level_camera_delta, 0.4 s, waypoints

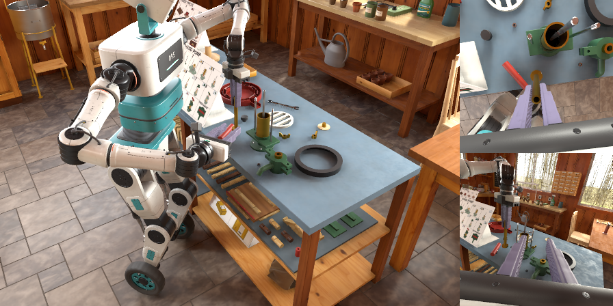R -5 700 1087, 46 14 88, 89 0 -46, 40. L 17 818 1477, 1 100 0, 55 -1 -84, 16. Base. Camera 1037, -1 59 81, 100 1 0

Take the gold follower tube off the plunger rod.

R500500500500500500500 L497554500500500500485 B500500500
